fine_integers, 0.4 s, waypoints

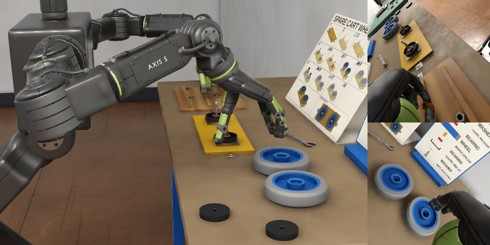R 418 -375 129, 0 -1 -100, 97 25 0, 96, tips 15 -12 123, 21 106 124, 4 106 125, -13 107 122, -28 104 102. L 417 318 21, 0 -2 -100, 0 100 -2, 1, tips 18 -34 106, 19 -57 108, 7 -44 64, -10 -42 57, -22 -42 52. Base. Camera 200 -1458 508, 8 95 -31, 100 -9 -2
41759,-37494,12874,19156,24848,-139,9600,1495,-1204,12306,2111,10565,12424,395,10634,12532,-1255,10669,12162,-2815,10436,10222,41707,31754,2089,68,31413,-328,135,1762,-3423,10605,1879,-5675,10792,657,-4441,6400,-1011,-4242,5686,-2177,-4153,5159,0,0,0

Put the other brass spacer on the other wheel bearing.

41733,-37500,12887,19163,24857,-127,9600,1492,-1200,12307,2112,10562,12425,393,10631,12533,-1256,10666,12164,-2816,10434,10224,41925,27220,8071,56,31419,-329,0,1781,-3739,10466,1950,-5301,10635,659,-4451,6402,-1016,-4292,5669,-2114,-4122,5194,-15,9,0
